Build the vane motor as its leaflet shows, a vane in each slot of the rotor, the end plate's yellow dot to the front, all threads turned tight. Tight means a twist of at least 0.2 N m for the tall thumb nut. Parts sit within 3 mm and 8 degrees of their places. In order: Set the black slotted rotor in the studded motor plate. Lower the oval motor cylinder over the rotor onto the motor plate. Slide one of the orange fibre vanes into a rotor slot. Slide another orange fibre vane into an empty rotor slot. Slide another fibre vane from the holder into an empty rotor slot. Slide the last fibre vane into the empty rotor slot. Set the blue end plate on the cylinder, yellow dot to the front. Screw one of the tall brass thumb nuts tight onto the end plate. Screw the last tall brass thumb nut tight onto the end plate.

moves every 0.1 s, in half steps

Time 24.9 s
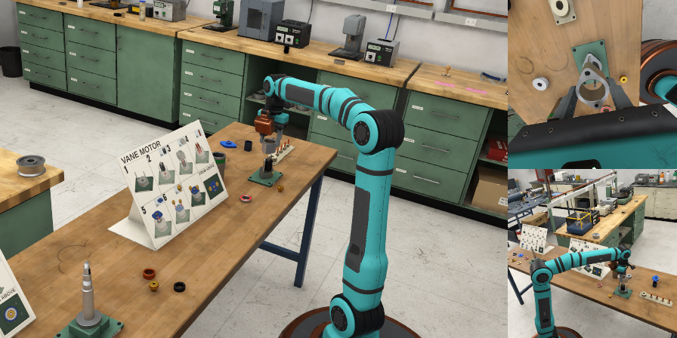C527 R535695696500600499590500457056

R503516501
hold
hold
hold
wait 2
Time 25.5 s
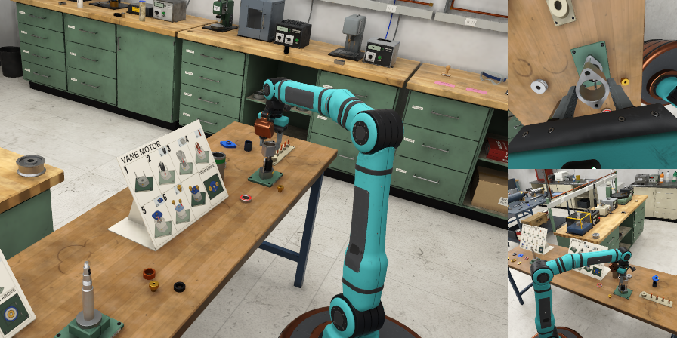C527 R535698696500600499590500457056

hold
R501494497
hold
R500496496
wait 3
R503498496
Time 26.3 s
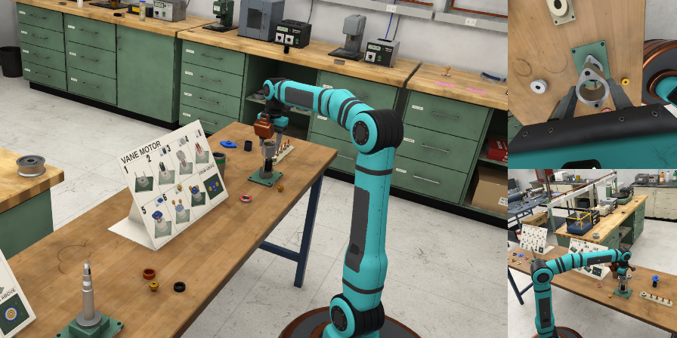C527 R535698696500600499590500457056

R504502498
R504508498
R502514499
R502524499
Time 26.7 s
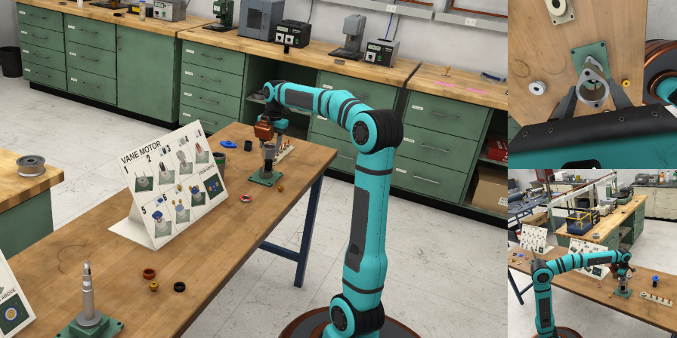C527 R536701696500600500590500457056

R501532497
R501538497
R501538497
R501538497
